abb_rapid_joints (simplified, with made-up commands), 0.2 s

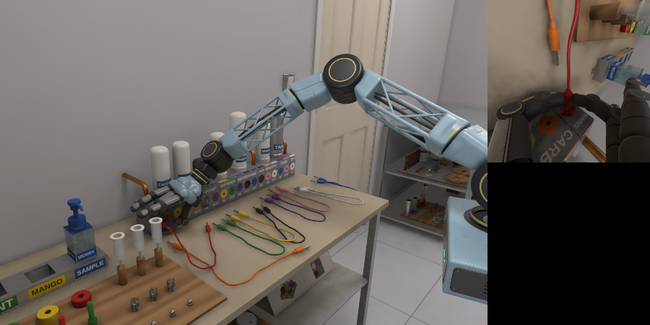R joints 23 64 41 80 18 23 -95, 955 181 850, 38 63 -68, 19 67 72, 7, tips 0 -18 157, 30 108 170, 0 13 160, -30 95 177. Torso joints 456. Base. Camera 244 987 1415, 43 -84 -33, -89 -46 0
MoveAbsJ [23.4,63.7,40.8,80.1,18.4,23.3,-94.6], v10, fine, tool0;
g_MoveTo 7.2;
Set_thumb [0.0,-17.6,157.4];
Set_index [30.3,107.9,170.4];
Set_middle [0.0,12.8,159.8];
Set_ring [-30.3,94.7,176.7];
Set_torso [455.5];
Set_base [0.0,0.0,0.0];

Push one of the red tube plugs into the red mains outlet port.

MoveAbsJ [23.5,63.9,40.9,79.7,18.2,23.0,-95.0], v20, fine, tool0;
g_MoveTo 0.0;
Set_thumb [0.0,4.9,141.9];
Set_index [30.3,108.1,170.3];
Set_middle [0.0,-22.1,130.8];
Set_ring [-30.3,94.6,176.8];
Set_base [0.1,0.0,0.0];
